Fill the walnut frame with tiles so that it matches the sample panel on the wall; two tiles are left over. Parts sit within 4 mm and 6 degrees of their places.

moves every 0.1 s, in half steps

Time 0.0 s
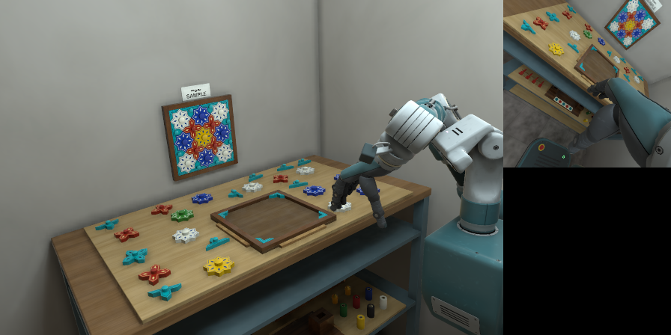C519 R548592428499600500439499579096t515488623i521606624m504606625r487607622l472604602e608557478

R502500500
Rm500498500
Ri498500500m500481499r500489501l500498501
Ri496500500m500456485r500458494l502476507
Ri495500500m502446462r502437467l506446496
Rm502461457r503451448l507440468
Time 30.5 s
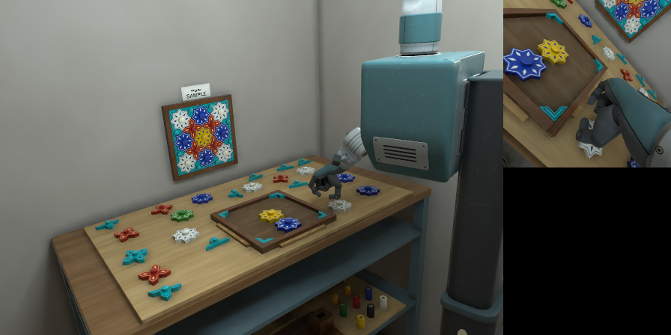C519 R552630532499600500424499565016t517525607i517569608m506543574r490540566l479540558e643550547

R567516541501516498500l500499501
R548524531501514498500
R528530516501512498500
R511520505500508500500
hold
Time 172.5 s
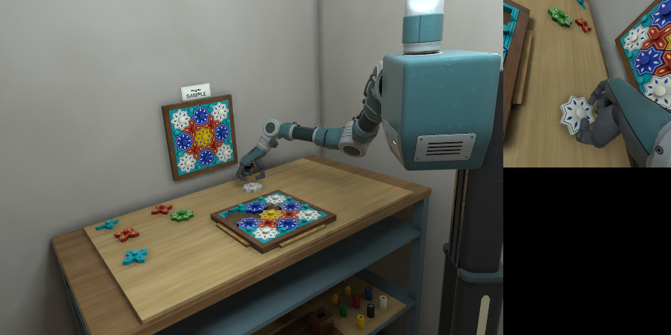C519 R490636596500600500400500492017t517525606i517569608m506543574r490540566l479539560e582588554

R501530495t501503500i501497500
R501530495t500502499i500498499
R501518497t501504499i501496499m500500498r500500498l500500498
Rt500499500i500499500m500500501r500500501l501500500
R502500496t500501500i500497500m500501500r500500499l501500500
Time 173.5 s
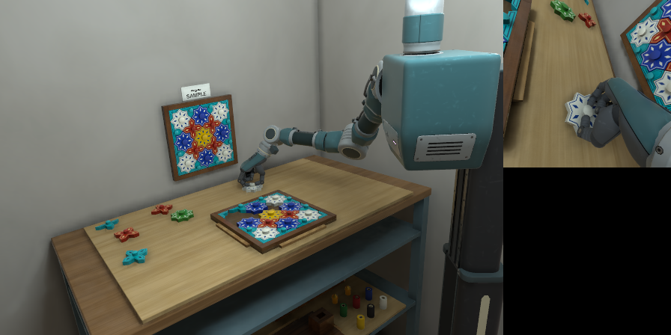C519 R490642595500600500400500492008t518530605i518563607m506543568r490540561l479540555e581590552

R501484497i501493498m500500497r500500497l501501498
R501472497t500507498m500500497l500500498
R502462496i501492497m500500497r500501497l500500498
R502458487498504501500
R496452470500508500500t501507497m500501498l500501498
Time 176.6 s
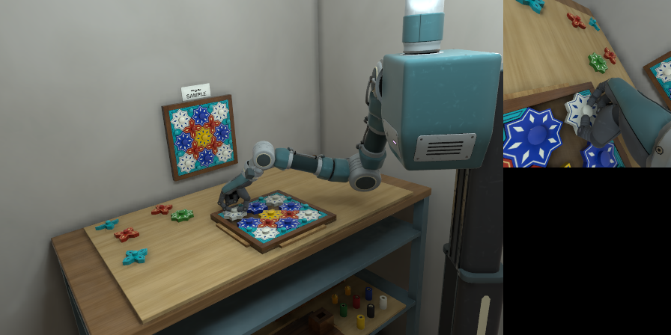C519 R476637531498600499403498525008t518531606i518563608m506545563r490543556l478542551e582608528

R501510497
hold
R503500498
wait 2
Rt500505498i501494497
R501498497t500502499i500498499
Rt500499500i500501500
R501496497t500498500i500501500
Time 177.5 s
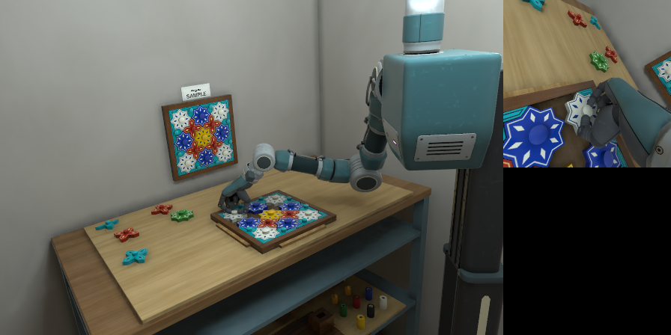C519 R476639531498600499403498525009t518531606i518564608m506545563r490543556l478542551e582609528

R501486497t500498500i500502500
R501474497t500497500
R502466499i500503500m500500501r500499501l500500501
R503464498m500499505r500498504l501498503e488498503
R503456498501500497500m500498507r500499503l501497504
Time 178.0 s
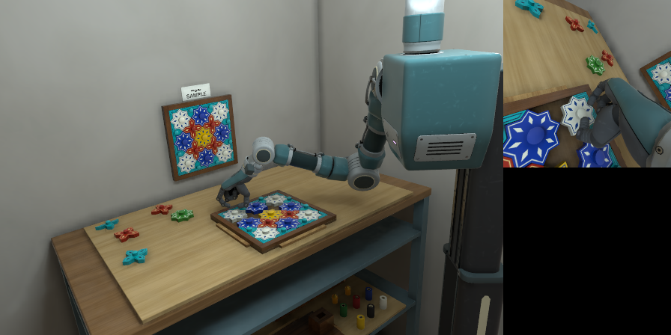C519 R476632531498600499403498525014t518527606i518567608m506544565r490542557l478541552e580608529

R501452497502500496500m500499507r500499506l500499504
R501468497m500500506l500500503
Rl500500503
Rr500500502
R502498499m500500501r500500502l500500502
hold
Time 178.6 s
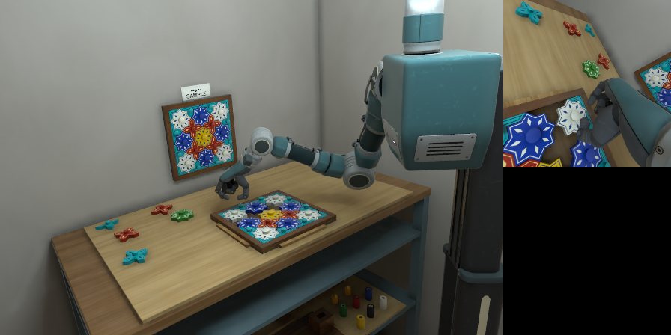C519 R476626531500600500403500525014t518527606i518568608m506543574r490541564l478540558e577607530

Rr500499501l501500501 B504503500
Rr500499501 B510509500
Rl501499501 B517517499
B524523499
B530529499
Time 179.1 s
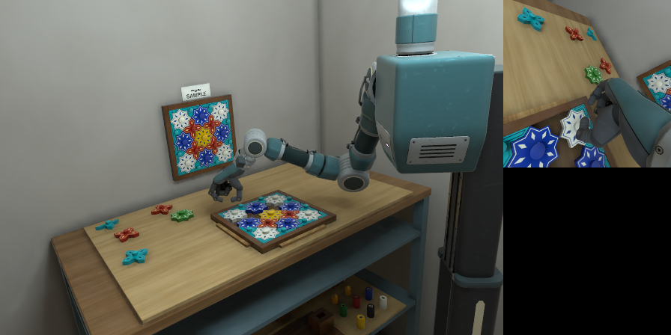C519 R469626526499600500403499525014t518527606i518568608m506543574r490540566l479539560e570607525

B535534500
B540538499
B544541499
B547544499
B549547499
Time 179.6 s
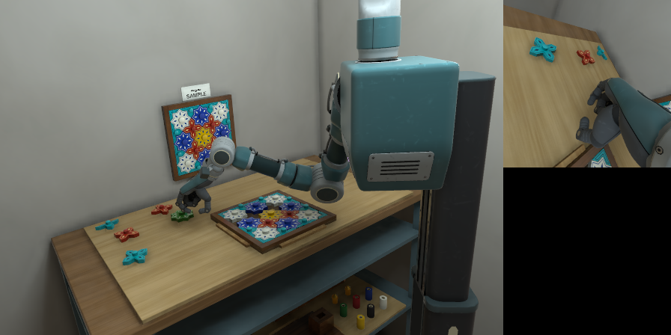C519 R444626509500600500403500526014t518527606i518568608m506543574r490540566l479539560e546607507

B550548498
B550548498
B550547499
B548545499
B545542499
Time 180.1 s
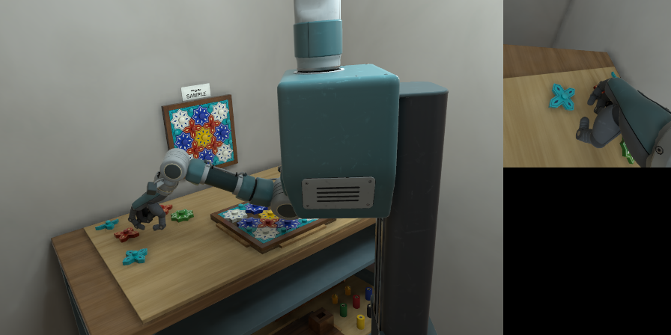C519 R418626489500600500403500526014t518527606i518568608m506543574r490540566l479539560e517607485

B541539499
B536535499
B531530499
B525524499
B519517499
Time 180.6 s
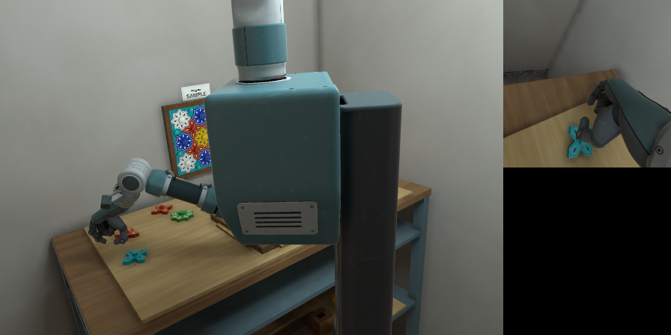C519 R394626472500600500404500527014t518527606i518568608m506543574r490540566l479539560e496607470

B512511500
hold
hold
hold
hold
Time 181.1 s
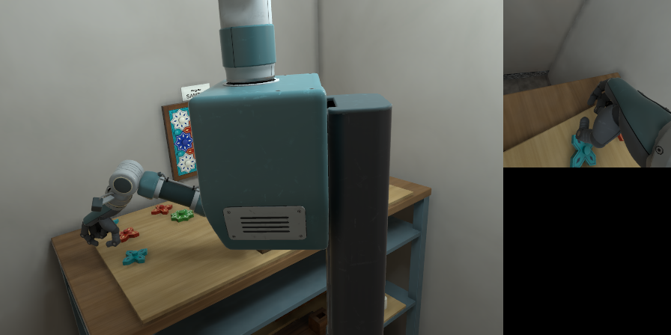C519 R392626471500600500404500527014t518527606i518568608m506543574r490540566l479539560e493607468

hold
hold
hold
hold
hold
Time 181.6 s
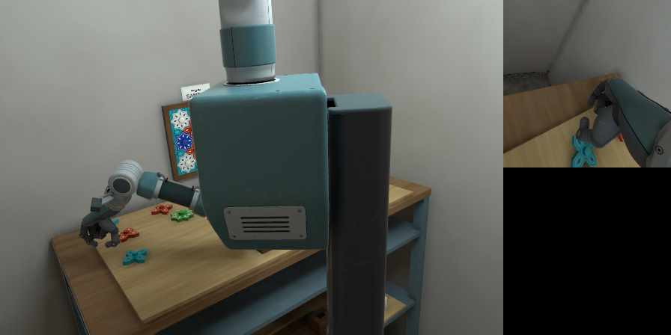C519 R391626470500600500404500527014t518527606i518568608m506543574r490540566l479539560e493607468

R494500518500512500500t500502500i500498499
R486500539500524500500t500504499i500496498m500500499r500501499l500500498
R480502559500528500500t500501499i500498499m500501500r500501500l500500499
R476502573501528502500t500499500i500500501m500500501l500500501
R474502584501528502500m500500501r500500501l500500501
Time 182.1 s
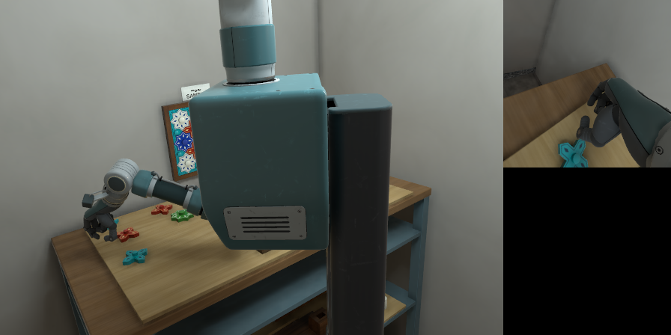C519 R387627482500600500410500544012t518528606i518565607m506544574r490541566l479539559e488606468

R471500588500528500500
R470500589500528500500
R471502588503528501500
R471502588503528501500
R471502588501528502500
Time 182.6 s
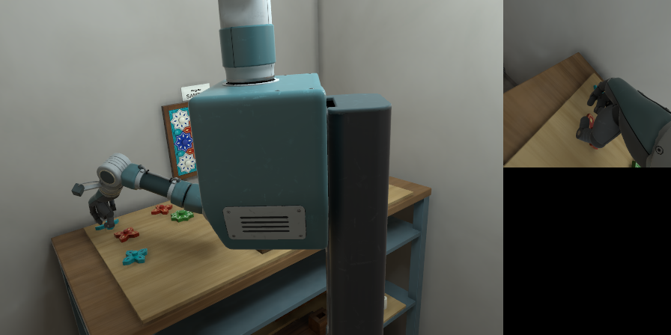C519 R378628507500600500425500566013t518527606i518566608m506543574r490541566l479539560e475600471

R471502588501528502500
R471504588501528502500
R473508582503530501500
R476516573503528501500
R483522550503524501500
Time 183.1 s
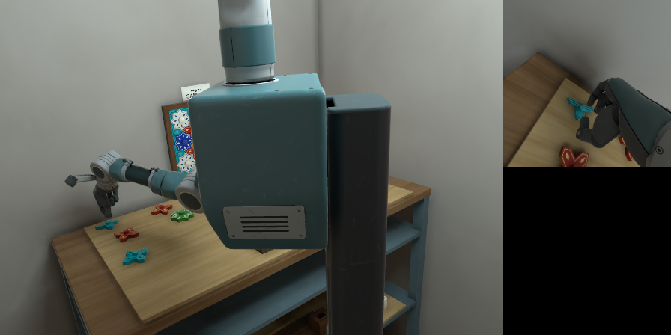C519 R371630528500600500443500582013t518527606i518566608m506543574r490541566l479539560e460589474

R490524530501520502500
R496516509501512502500
R500504500503504501500
hold
hold
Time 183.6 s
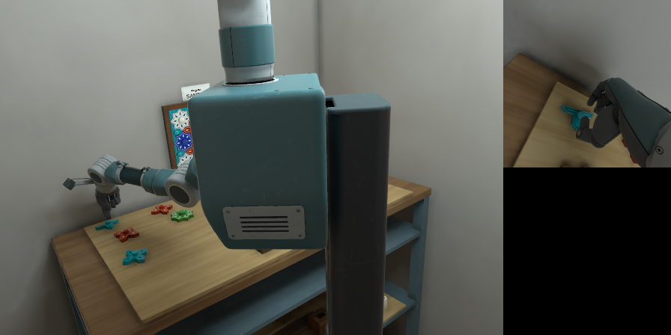C519 R369634534500600500453500588013t518527606i518566608m506543574r490541566l479539560e456586473

R505504492
R505512490
R504516491500502500500
R502516496t500502501i500497500
R503514498t500501500i500498499
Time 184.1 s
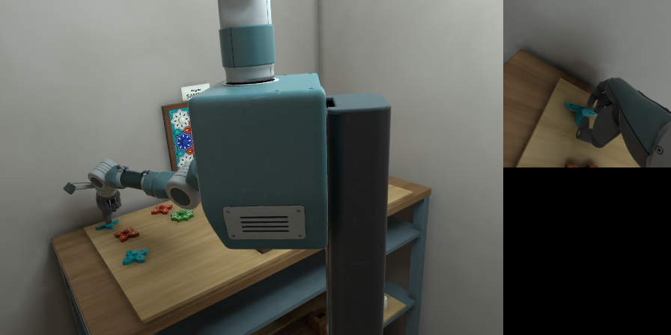C519 R369638533500600500453500588012t518528606i518565608m506543574r490541566l479539560e456587472

R503512498t500504499i501496498m500500498r500500498l500501498
R502508496t500501500i500499500m500501500r500499500l501500500
Rt500502499i500497499m500500499r500500499l501500500
Rt500500501i500500501m500500501r500500501l500500501
Rt500501500i500499500
Rt500503499i500496499m500500499r500500498l500500498
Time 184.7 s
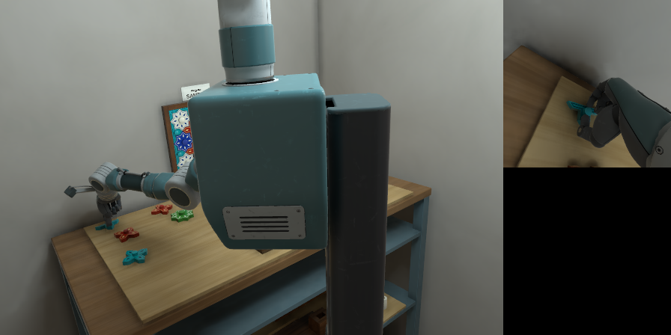C519 R369640533500600500453500588007t518531606i518562607m506543573r490540566l479539559e456587472

Rt500504500i501496500m500500501r499500500l501500500
Rt500504501i501496501r500500501l500500501
Rt500499500i500500501r500500501l500500501
Rt500502498i500497498m500500499r500500499l500500499
R503500498t500505497i500495496m500500497r500500497l501500497
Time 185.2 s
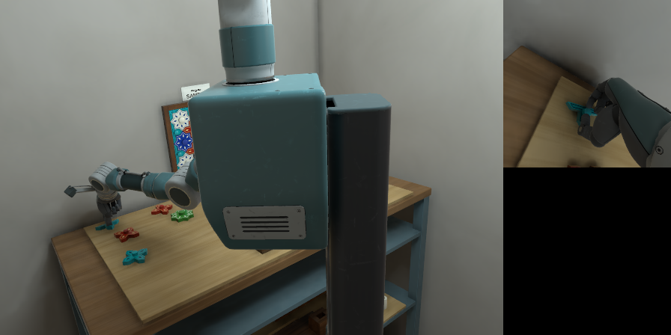C519 R369640533500600500453500588004t518533606i518560608m506543574r490540566l479539559e455587472

Rt500503499i500497498r500500497
R503496498m500500497r500500497l501500497
R503484498m500500497r500500497
R503472498t500504498i501496498m500500497r500500497l500500498
R507462496500494500500i501495498m500500497r500500497l500500498
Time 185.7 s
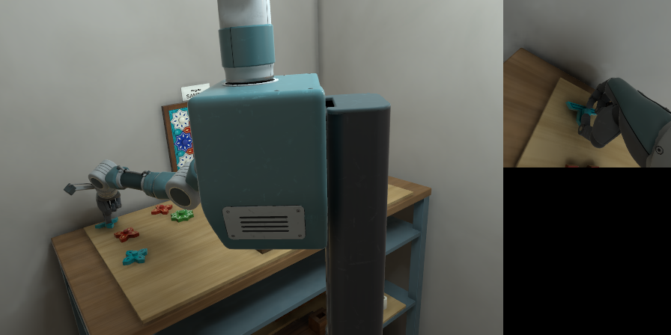C519 R369637533500600500453500588004t518533606i518560608m506543569r490540561l479539555e456587472

R514460496500488500500m500500497l500501498
R534460494500478500500m500500497r500501498l500501498
R558462491500470500500m500500497r500501498
R582472485500466500500t500504499i500496498m500501498l500501499
R597482483500464500500i501495498r499501499
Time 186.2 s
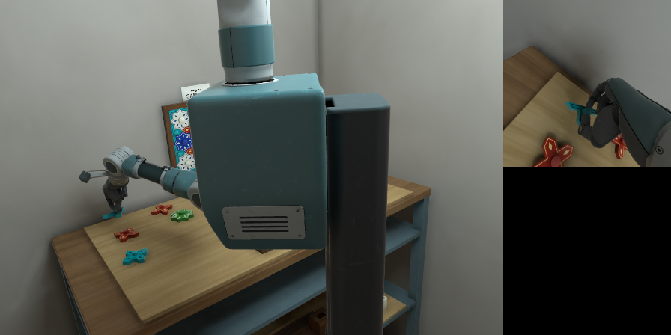C519 R380628532500600501436499577004t518533606i518560608m506544564r490541558l479541552e471594477

R604490482500464500500t501505498m500501499l500501499
R604494482500464500500t501506497i501494497r500501499e616512526
R604498482499464498500t501507496r500501499
R602498483497466499500i501493496r500501499
R602498483497466499500m500500499r500501499
